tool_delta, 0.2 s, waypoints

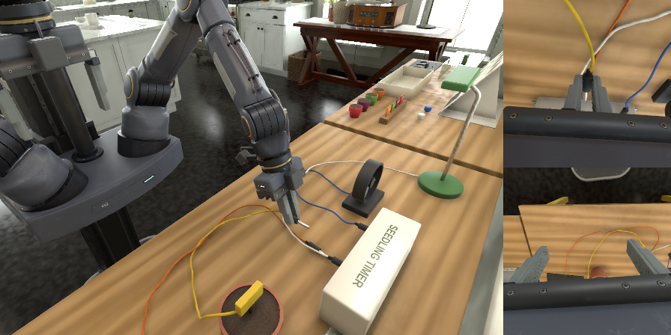R -291 180 408, 0 100 0, 60 0 80, 110. L 72 456 457, 26 94 -22, 66 0 75, 12. Base. Camera 529, -2 58 82, 100 3 0

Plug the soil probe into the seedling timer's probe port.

R500500500500500500500 L460520518500499500488 B500500500
